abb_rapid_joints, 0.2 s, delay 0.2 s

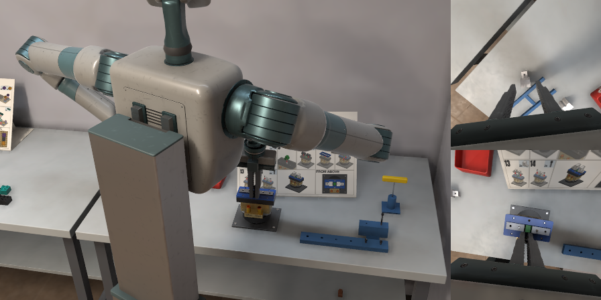R joints 60 18 -99 126 -128 91 86, 360 6 972, 6 6 -100, 40 -92 -3, 7. L joints 64 85 -126 134 36 -52 -33, 230 437 914, 0 0 -100, 98 -21 0, 52. Torso joints 930. Base. Camera -837 -801 2019, 68 52 -52, 59 -81 -4
T_ROB_R: MoveAbsJ [60.1,17.7,-98.8,125.9,-127.8,90.5,86.0], vmax, fine, tool0;
T_ROB_R: g_MoveTo 7.1;
T_ROB_L: MoveAbsJ [63.8,84.9,-125.7,133.9,36.3,-52.4,-32.7], vmax, fine, tool0;
T_ROB_L: g_MoveTo 52.0;
Set_torso [930.1];
Set_base [0.0,0.0,0.0];

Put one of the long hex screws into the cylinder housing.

T_ROB_R: MoveAbsJ [60.0,18.1,-98.8,126.3,-128.2,90.2,86.0], vmax, fine, tool0;
T_ROB_R: g_MoveTo 20.1;
Set_base [0.1,0.0,0.0];
